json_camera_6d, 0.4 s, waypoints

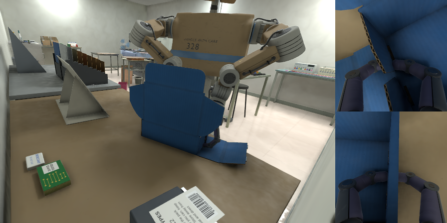R -73 70 723, -36 91 -19, -89 -27 37, 5, tips 0 -12 128, 0 9 128. L 128 133 621, -36 91 -20, -67 -10 73, 1, tips 0 9 128, 0 -8 130. Base. Camera 352, 8 -92 -38
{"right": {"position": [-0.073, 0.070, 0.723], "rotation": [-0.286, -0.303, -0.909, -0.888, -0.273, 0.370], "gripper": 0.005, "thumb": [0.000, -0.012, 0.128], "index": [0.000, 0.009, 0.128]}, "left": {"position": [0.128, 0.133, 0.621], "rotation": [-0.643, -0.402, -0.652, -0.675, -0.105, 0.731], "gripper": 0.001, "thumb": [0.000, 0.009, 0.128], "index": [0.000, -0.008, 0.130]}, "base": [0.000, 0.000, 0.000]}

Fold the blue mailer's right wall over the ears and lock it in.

{"right": {"position": [-0.073, 0.083, 0.729], "rotation": [-0.280, -0.317, -0.906, -0.888, -0.274, 0.370], "gripper": 0.000, "thumb": [0.000, -0.007, 0.125], "index": [0.000, -0.002, 0.123]}, "left": {"position": [0.130, 0.142, 0.627], "rotation": [-0.666, -0.402, -0.629, -0.657, -0.084, 0.749], "gripper": 0.000, "thumb": [0.000, -0.002, 0.121], "index": [0.000, 0.012, 0.117]}, "base": [0.000, 0.000, 0.000]}
